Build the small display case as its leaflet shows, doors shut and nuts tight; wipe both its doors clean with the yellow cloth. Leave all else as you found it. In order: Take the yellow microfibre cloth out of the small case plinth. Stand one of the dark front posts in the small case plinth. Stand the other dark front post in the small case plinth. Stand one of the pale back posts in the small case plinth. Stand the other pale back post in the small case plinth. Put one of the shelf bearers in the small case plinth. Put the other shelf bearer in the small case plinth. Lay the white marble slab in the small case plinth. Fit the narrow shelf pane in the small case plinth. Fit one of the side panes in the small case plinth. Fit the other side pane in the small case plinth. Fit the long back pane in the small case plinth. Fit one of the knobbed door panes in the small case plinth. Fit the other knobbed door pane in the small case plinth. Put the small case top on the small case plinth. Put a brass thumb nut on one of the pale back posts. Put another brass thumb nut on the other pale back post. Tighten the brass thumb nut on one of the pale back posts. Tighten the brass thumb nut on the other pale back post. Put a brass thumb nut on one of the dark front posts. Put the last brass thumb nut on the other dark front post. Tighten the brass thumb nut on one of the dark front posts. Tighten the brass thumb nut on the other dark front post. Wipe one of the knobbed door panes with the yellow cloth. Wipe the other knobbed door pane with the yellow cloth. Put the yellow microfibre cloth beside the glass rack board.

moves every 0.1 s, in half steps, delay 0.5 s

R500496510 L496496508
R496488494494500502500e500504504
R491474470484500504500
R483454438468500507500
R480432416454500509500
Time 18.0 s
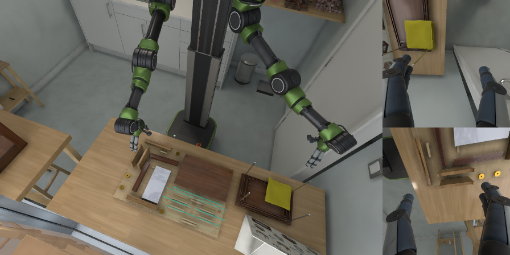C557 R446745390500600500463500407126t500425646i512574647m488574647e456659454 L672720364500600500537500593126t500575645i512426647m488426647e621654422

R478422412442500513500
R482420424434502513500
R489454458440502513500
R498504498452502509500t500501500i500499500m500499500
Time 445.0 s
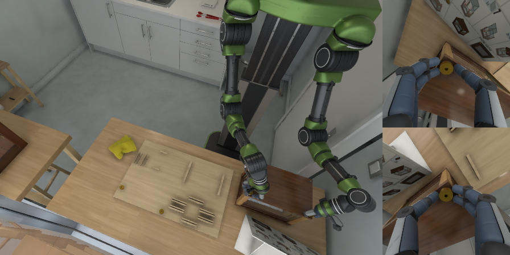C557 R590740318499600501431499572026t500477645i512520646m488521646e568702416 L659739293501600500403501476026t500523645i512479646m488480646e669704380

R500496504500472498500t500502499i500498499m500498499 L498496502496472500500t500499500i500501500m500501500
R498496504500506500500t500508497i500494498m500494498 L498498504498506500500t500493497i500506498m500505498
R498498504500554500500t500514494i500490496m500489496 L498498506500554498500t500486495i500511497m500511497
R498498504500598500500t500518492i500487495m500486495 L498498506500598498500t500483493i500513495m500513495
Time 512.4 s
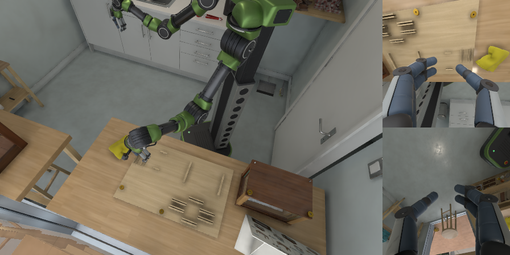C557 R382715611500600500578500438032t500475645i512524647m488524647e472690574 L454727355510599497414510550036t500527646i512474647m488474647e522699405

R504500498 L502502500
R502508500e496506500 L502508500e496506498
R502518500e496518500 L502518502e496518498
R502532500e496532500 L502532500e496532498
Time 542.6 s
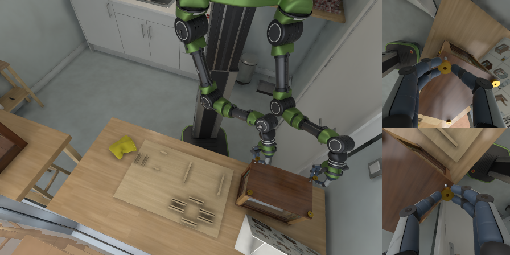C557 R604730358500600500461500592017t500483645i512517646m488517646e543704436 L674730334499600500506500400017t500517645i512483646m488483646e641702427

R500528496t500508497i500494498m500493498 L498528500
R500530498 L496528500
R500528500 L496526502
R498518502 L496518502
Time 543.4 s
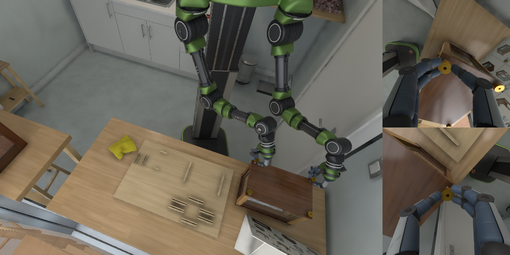C557 R605735358500600500461500592017t500483645i512517646m488517646e543705436 L674735333499600500506500400017t500517645i512483646m488483646e640703428

R498506502 L500504502t500491497i500508497
R498508502 L500506502
R498508502 L498506504
R498506502 L498504504
R496506502 L498504504
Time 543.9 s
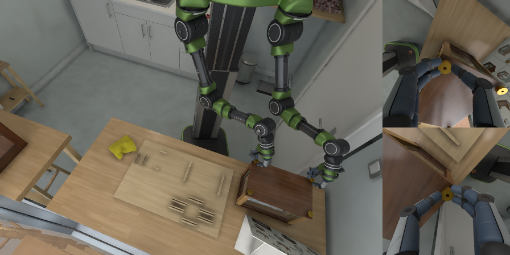C557 R605737358500600500461500592017t500483645i512517646m488517646e542705436 L673737333499600500506500400017t500517645i512483646m488483646e640703428

Rt500509497i500493498m500491497
Rt500507497m500492497
Rt500508497m500491497
Rt500509497i500492498m500490497
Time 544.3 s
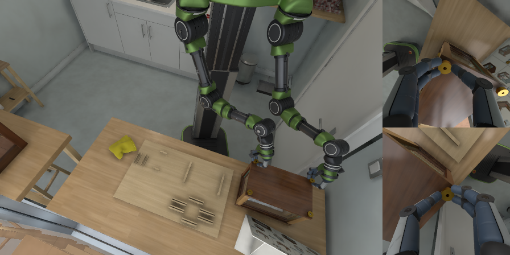C557 R605738357500600500461500592017t500483645i512517646m488517646e542705436 L674738333499600500506500400016t500517645i512483646m488483646e640703428

Rt500511496i500491497m500489496
Rt500512496i500490497m500488496
R498498502500504500500t500513495i500489497m500487496 L498498502500504500500t500488496i500509497m500510497
R498500504500512500500i500489496 L496498504500512498500
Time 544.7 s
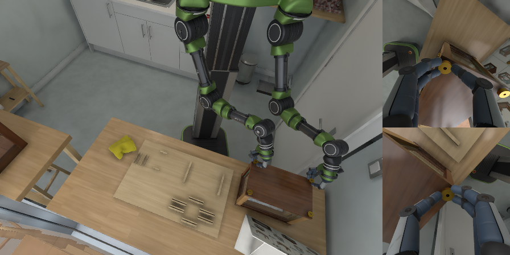C557 R605739358500600500461500592017t500484645i512517646m488517646e542705437 L674739334499600500506500400017t500517645i512483646m488483646e640704429

R496502504500534500500 L496498504500536498500i500510497
R496502504500568500500 L496500504500570500500
R498500504500596500500t500512495i500491497m500488496 L496500504500600500500t500489496i500509497m500509497
R498500504500612502500 L498498504500618500500i500508497m500508497
R498500504500618502500 L498498502500626500500t500490496i500507497
R498500502498620502500 L498498502500630502500m500507498
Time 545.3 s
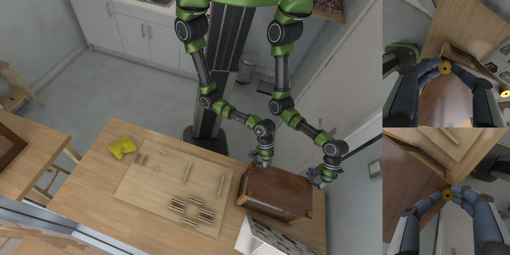C557 R605739358500600500464500593016t500484645i512517646m488517646e542705437 L674739334500600500502500400016t500517645i512483646m488483646e640704429

R500500502498620502500 L498498502500630502500
R500500502498620502500 L498498502500630502500
R500500502500606502500t500507498i500495499m500494498 L498498502500612502500t500494498i500504499m500504499
R500500502500578502500t500501500i500499500m500500501 L498498502500580504500t500499500i500500501m500500499
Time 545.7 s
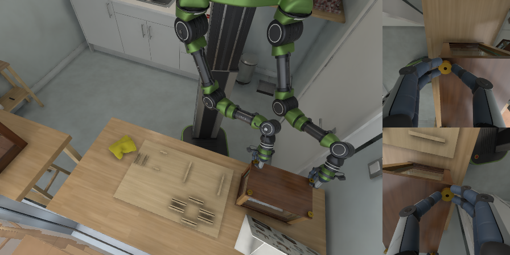C557 R604739358500600501514499599016t500483645i512516646m488516646e546703436 L673739334501600501451501413016t500517645i512484646m488484646e644701426

Rt500499500i500501500m500502500 Lt500501500i500498500m500499500
R500500502500510500500t500498500i500503500m500503500 L500498502500512502500t500503500i500497500m500497500
R500500502500472500500t500497500i500504500m500504500 L500498502500474500500t500503499i500496499m500496500
R498500502500432498500 L498498502500432498500t500503500i500497500m500496500
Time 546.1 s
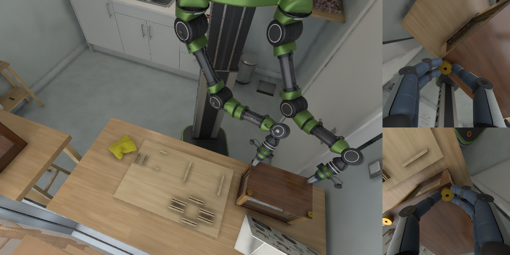C557 R604739358500600500572500569016t500483645i512516646m488516646e554696430 L673739334501600500406501466016t500517645i512484645m488483646e649693418

R498498504500400500500t500498500m500502500 L498498504500400498500t500502500m500498500
R496498506500380500500m500502500 L496496504500382500500
R496496506500374500500t500498500i500501500 L496496504500374500500t500501500
R496498502498372500500i500501500 L494496502498372500500t500501500i500498500m500499500
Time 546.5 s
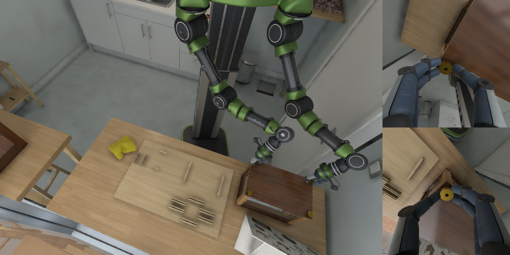C557 R604739358499600500586501551021t500480645i512519646m488519647e558691427 L673739334499600500400499490022t500520646i512482646m488481646e652687413

R496498500498372500500i500501500m500501500 L496498502498372500500i500498501m500499501
R496498500498372498500t500499500 L496498502498372500500t500501500
R496498500498390498500t500504501i500496501m500494500 L496496500496390500500t500495500i500503501m500504501
R498498500498420498500m500494500 L496496500496420500500t500495500i500505500m500505500
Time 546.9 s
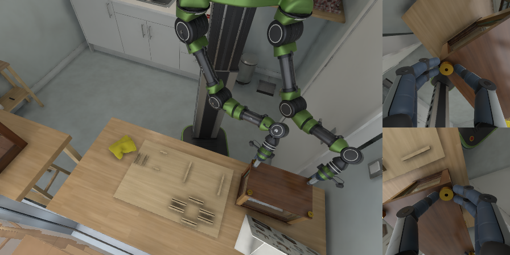C557 R605739358500600501548499588026t500478645i512521646m488522647e553698432 L674739334501600501419501441026t500523645i512480646m488479646e649694419

R498496500498458498500t500505500i500496500m500494500 Lt500495500i500505500m500506500
R498498502498490498500t500504499i500497499m500497499 L498498502498490500500t500498499i500502499m500503499
R498498502500528500500t500508497i500494498m500494498 L498498504500528500500t500490496i500508497m500508497
R498498502500568500500t500507497i500495498 L498498504502568498500t500484493i500513495m500513495
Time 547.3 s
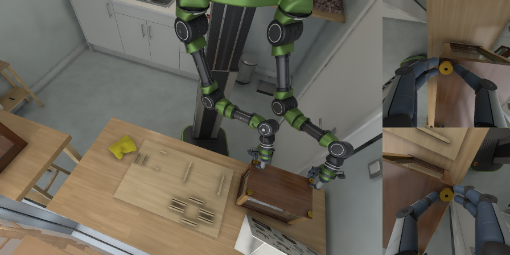C557 R605739358499600501479499598029t500477645i512522646m488522647e545704436 L674739334500600501478501403029t500524645i512478647m488478647e643702427

R498498502500600500500 L498498502500600498500t500484493m500513495
R498498502500618500500t500507498i500496499m500493498 L498496502500620500500t500482492i500513495m500513495
R498498502498626500500t500509497i500494498m500492497 L500496502498628502500i500514495
R498498502498628500500t500511496i500493498m500490497 L500496502498630502500m500513495
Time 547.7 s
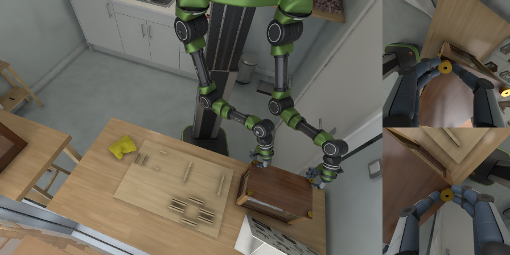C557 R605739358500600500456500590020t500481646i512518646m488518647e541706437 L673739334500600500502500400020t500519645i512482646m488482647e640704429

R498496502498630502500m500492497 L500496502498630502500
R498496502498628502500t500512496m500491497 L500496500498630502500
R500496502498612502500t500506498i500496499m500496499 L500496500500612502500t500491497i500507498m500507498
R500496502498580502500t500499500i500499500m500500501 L500494500500582502500t500499500i500499500m500500501
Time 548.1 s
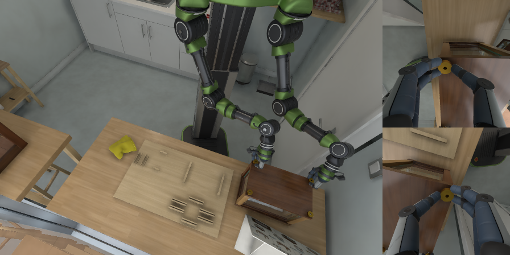C557 R604739358500600501508499600018t500482645i512516646m488517647e546703436 L673739334501600501451501413016t500517644i512484646m488485646e643701426

R500496500500548502500t500498500i500501500m500502500 L500494500500550502500t500501500i500498500m500498500
Rt500497500i500503500m500503500 Lt500502500i500497500m500497500
R498498500t500497500i500504500m500504500 Lt500502499i500497500m500497499
Ri500504500m500504500
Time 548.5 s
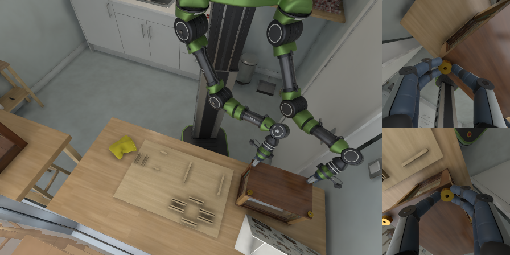C557 R604739358500600500571499570017t500482645i512516646m488516646e554696431 L673740334501600500406501466015t500517644i512484646m488485646e649693418

hold
Rt500499500
Ri500501500m500501500
Rt500499500i500501500m500501500
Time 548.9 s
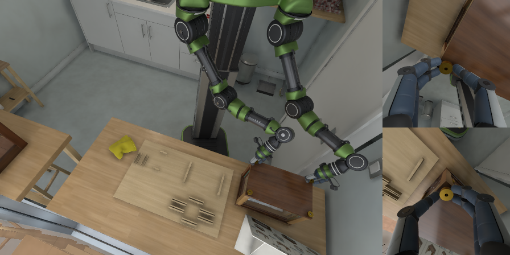C557 R605739358499600500588501547023t500479645i512519646m488519647e558691427 L673739334500600500400500493022t500521645i512482646m488482646e652687413

hold
R500500504i500501500 L498498502
hold
hold
hold
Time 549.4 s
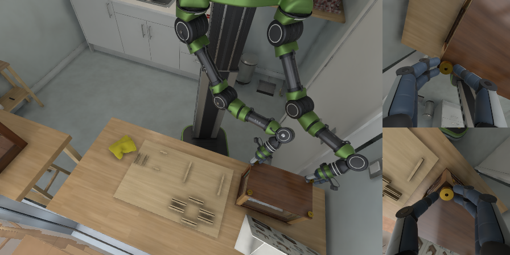C557 R604739358499600500588501547028t500477645i512522646m488522647e558691426 L673739334500600500400500494024t500521644i512480646m488480646e652687412

R496498502500492500500 L498498502500492500500
R496498502500480500500 L498498502500480500500
R498498502500446498500 L498498504500446500500
R498498504500414498500 L498498504500414498500
R498498504500388500500 L496498504500388498500
R496496504498378500500 L496496504498378500500
